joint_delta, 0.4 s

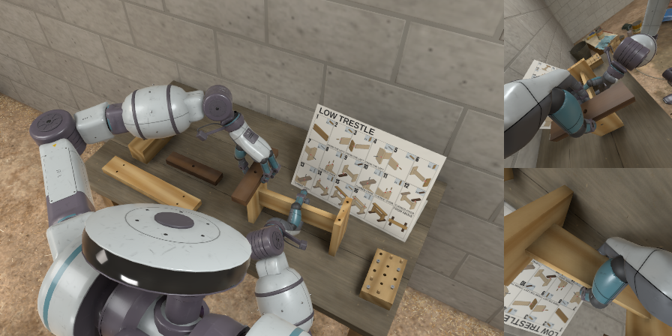R joints 41 10 -42 125 156 77 38, 676 19 98, 98 8 16, 16 2 -99, 25, tips 22 29 150, 31 82 152, 6 66 151. L joints 114 60 -81 115 110 -64 -36, 618 156 205, -1 0 -100, -8 100 0, 41, tips 20 -27 153, 28 -88 154, 5 -89 154. Torso joints 409. Base. Camera -73 -300 1222, 53 36 -77, 51 -86 -4

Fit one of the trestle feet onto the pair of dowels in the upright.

R502500499499500504496485t503543485i499484497m500490496 L485500497498492509491485t506449480i501535488m501518494 B500500500
